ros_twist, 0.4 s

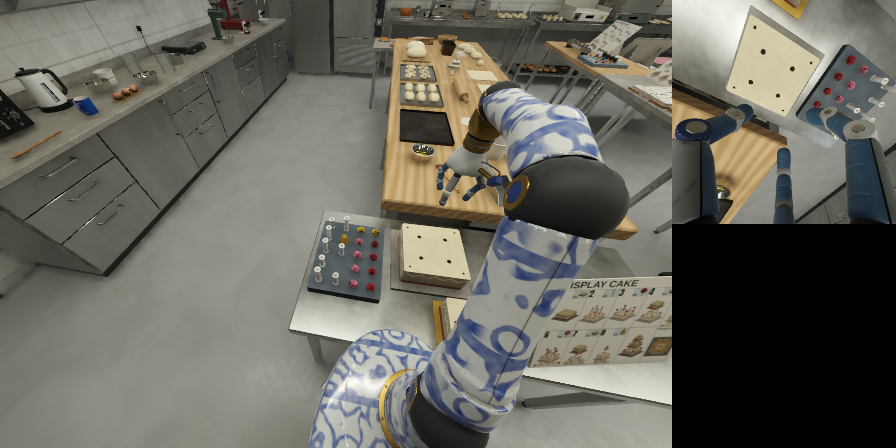R 561 -62 354, -1 4 -100, 0 100 4, 65, tips 0 -47 147, 32 18 147, -32 18 147. Base. Camera 16 165 800, 64 12 -76, 18 -98 0

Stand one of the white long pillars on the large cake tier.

twist: {linear: {x: 0.171, y: 0.415, z: -0.286}, angular: {x: -0.03, y: 0.03, z: 0.04}}
gripper: {position: 0.040}
thumb: {thumb_x: 0.000, thumb_y: 0.041, thumb_z: 0.000}
index: {index_x: -0.009, index_y: -0.006, index_z: -0.002}
middle: {middle_x: 0.009, middle_y: -0.006, middle_z: -0.002}
cmd_vel: {linear: {x: 0.000, y: 0.000}, angular: {z: 0.000}}
